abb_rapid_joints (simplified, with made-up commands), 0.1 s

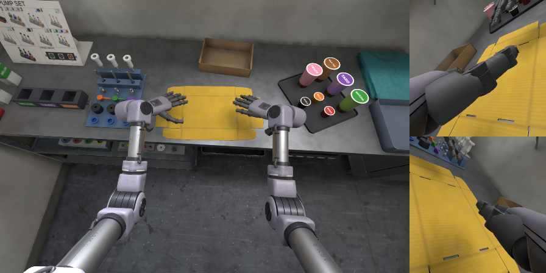R joints 24 2 79 34 -71 -47, 606 -183 924, 10 11 -99, 70 70 15, 28, tips 55 104 75, 30 143 97, 5 151 105, -20 145 98, -44 120 89. L joints 22 2 83 34 -72 -46, 596 188 926, 11 -10 -99, -70 70 -15, 69, tips 104 -65 62, 30 -143 97, 5 -153 102, -20 -145 98, -45 -124 83. Torso joints 570. Base. Head 3 69. Camera 216 3 1657, 36 2 -93, 6 -100 0
T_ROB_R: MoveAbsJ [24.2,1.5,79.4,33.9,-71.2,-46.8], v10, fine, tool0;
T_ROB_R: g_MoveTo 28.3;
T_ROB_R: Set_thumb [55.4,103.9,74.6];
T_ROB_R: Set_index [30.3,143.4,96.9];
T_ROB_R: Set_middle [5.0,150.9,105.3];
T_ROB_R: Set_ring [-20.1,144.6,97.8];
T_ROB_R: Set_little [-43.7,119.5,88.7];
T_ROB_L: MoveAbsJ [22.3,2.2,82.6,34.3,-72.1,-46.4], v10, fine, tool0;
T_ROB_L: g_MoveTo 68.7;
T_ROB_L: Set_thumb [103.6,-64.8,61.7];
T_ROB_L: Set_index [30.3,-143.4,96.7];
T_ROB_L: Set_middle [5.0,-153.5,102.0];
T_ROB_L: Set_ring [-20.1,-144.9,97.7];
T_ROB_L: Set_little [-44.7,-124.0,83.1];
Set_torso [569.7];
Set_base [0.0,0.0,0.0];
Set_head [3.3,68.8];

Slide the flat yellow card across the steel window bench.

T_ROB_R: MoveAbsJ [24.2,1.5,79.9,33.8,-71.6,-46.5], v200, fine, tool0;
T_ROB_R: Set_thumb [55.3,104.4,74.7];
T_ROB_R: Set_index [30.2,142.5,97.7];
T_ROB_R: Set_middle [5.0,154.2,101.0];
T_ROB_R: Set_ring [-20.0,144.6,97.7];
T_ROB_R: Set_little [-44.0,121.9,85.3];
T_ROB_L: MoveAbsJ [22.3,2.2,83.0,34.2,-72.4,-46.2], v200, fine, tool0;
T_ROB_L: g_MoveTo 69.1;
T_ROB_L: Set_thumb [103.7,-64.5,61.5];
T_ROB_L: Set_index [30.3,-142.8,97.4];
T_ROB_L: Set_middle [5.0,-152.8,102.6];
T_ROB_L: Set_ring [-20.4,-144.2,97.6];
T_ROB_L: Set_little [-44.7,-123.7,83.5];
Set_torso [545.2];
Set_base [0.0,-0.1,0.0];
